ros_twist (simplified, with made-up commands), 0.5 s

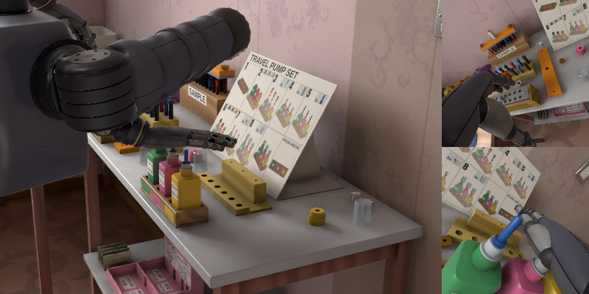R 419 -32 895, 38 -25 -89, 75 -48 45, 29, tips 56 104 74, 27 144 97, 4 153 102, -17 145 98, -40 123 85. L 395 395 1081, 0 0 -100, -100 0 0, 96, tips 15 12 123, 21 -106 124, 4 -106 125, -13 -107 122, -28 -104 102. Base. Camera -428 -1013 1413, 65 68 -34, 73 -68 1

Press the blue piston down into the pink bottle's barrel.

right_twist: {linear: {x: 0.000, y: 0.003, z: 0.020}, angular: {x: 0.00, y: 0.00, z: 0.00}}
right_gripper: {position: 0.029}
right_thumb: {thumb_x: 0.000, thumb_y: 0.000, thumb_z: 0.000}
right_index: {index_x: 0.000, index_y: 0.000, index_z: 0.000}
right_middle: {middle_x: 0.000, middle_y: 0.000, middle_z: 0.000}
right_ring: {ring_x: 0.000, ring_y: 0.000, ring_z: 0.000}
right_little: {little_x: 0.000, little_y: 0.000, little_z: 0.000}
left_twist: {linear: {x: 0.000, y: 0.000, z: 0.000}, angular: {x: 0.00, y: 0.00, z: 0.00}}
left_gripper: {position: 0.096}
left_thumb: {thumb_x: 0.000, thumb_y: 0.000, thumb_z: 0.000}
left_index: {index_x: 0.000, index_y: 0.000, index_z: 0.000}
left_middle: {middle_x: 0.000, middle_y: 0.000, middle_z: 0.000}
left_ring: {ring_x: 0.000, ring_y: 0.000, ring_z: 0.000}
left_little: {little_x: 0.000, little_y: 0.000, little_z: 0.000}
cmd_vel: {linear: {x: 0.000, y: 0.000}, angular: {z: 0.000}}
